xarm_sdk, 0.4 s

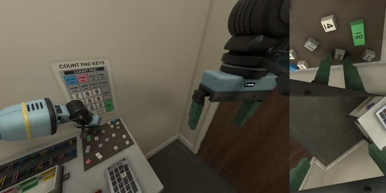R 385 -197 305, 0 0 -100, 0 100 0, 110. L 657 252 27, 37 0 -93, 0 100 1, 23. Base. Camera 225 -8 473, 87 -8 -49, -9 -100 0
right.set_servo_cartesian([384.8, -196.8, 304.9, 180.0, 0.0, 180.0])
right.set_gripper_position(850)
left.set_servo_cartesian([656.7, 252.3, 26.8, 179.6, 21.8, 179.6])
left.set_gripper_position(178)
base.move(0.0, 0.0, 0.0)

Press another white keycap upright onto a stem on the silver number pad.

right.set_servo_cartesian([384.8, -196.7, 304.9, 180.0, 0.0, 180.0])
left.set_servo_cartesian([656.8, 252.4, 26.8, 179.6, 21.9, 179.6])
left.set_gripper_position(93)
base.move(-0.1, -0.2, 0.0)
